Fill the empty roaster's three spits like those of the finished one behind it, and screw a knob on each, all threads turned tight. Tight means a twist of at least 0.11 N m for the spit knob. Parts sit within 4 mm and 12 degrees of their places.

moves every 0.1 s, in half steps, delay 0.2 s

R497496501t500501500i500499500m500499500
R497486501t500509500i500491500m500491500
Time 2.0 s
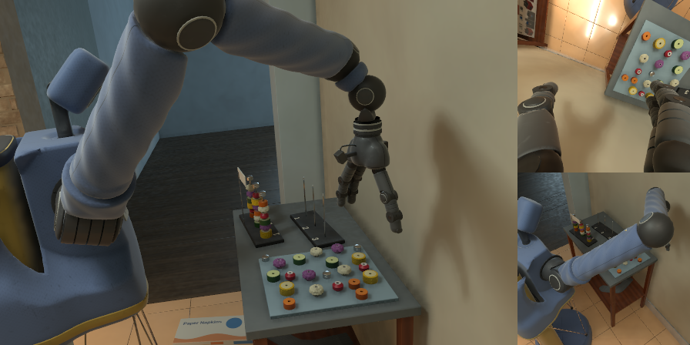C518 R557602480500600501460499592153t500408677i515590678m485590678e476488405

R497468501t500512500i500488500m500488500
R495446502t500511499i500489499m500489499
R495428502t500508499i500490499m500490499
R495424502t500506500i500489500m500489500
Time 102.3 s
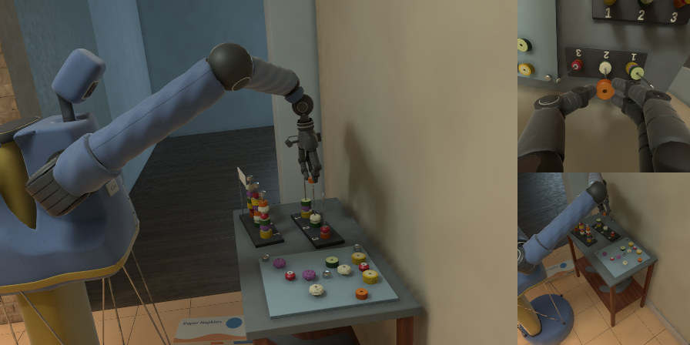C518 R540630630507600502475500597023t500476676i515522678m485522677e481518533

R496498502
R498508502
R500518502
R500520502
R498516502
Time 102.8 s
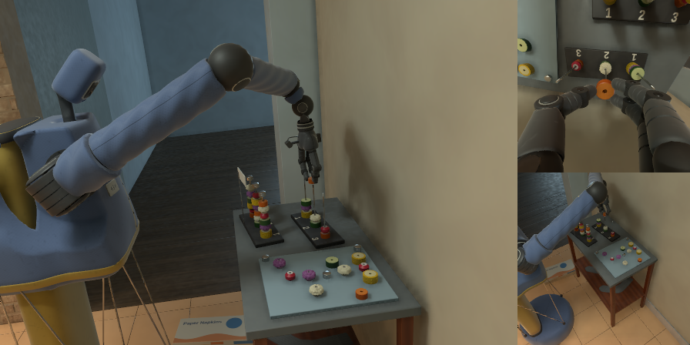C518 R540631630507600502475500597023t500476676i515522678m485522677e481518533

R496522502
R498532500500500498500
R498548500503500490500e513524489
R494560500506500478500e514524475
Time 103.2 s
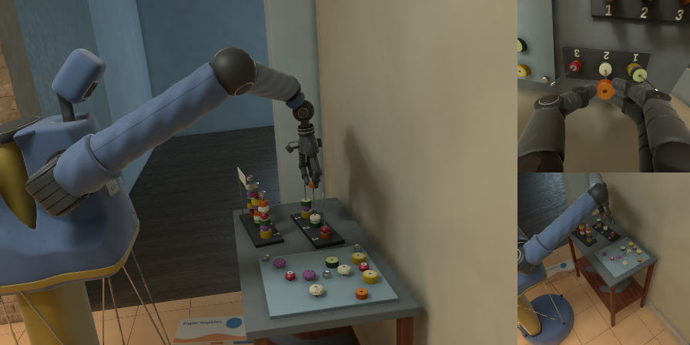C518 R540636630507600502475500597023t500477676i515522678m485522677e483521533

R492570497506500472500t500506498i500494498m500495499e514530469
R492572497506500470500t500507498i500493498m500494499
R494568500506500476500t500507498i500492497
R496560500503500486500
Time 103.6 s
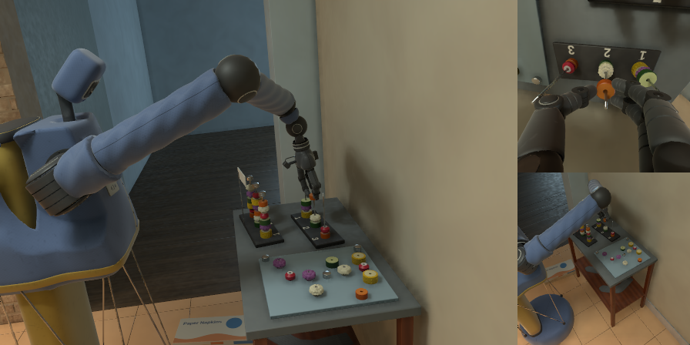C518 R539649630520598505475500597023t500477676i515523678m485523677e485526529

R498546500502500494500m500493498
R498526500t500505498i500494498m500495498
R498510500t500502500i500498500m500498500
Rt500499500i500501500m500501500e502502504
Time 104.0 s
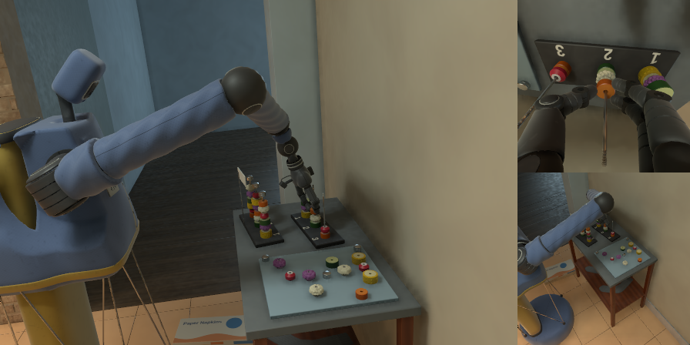C518 R539662630530595508476500597023t500477676i515522678m485522678e489533527

Rt500498500i500502500m500502500
R500500500t500497500i500503500m500503500
Rt500496500i500504500m500504500
Rt500495500i500505500m500505500
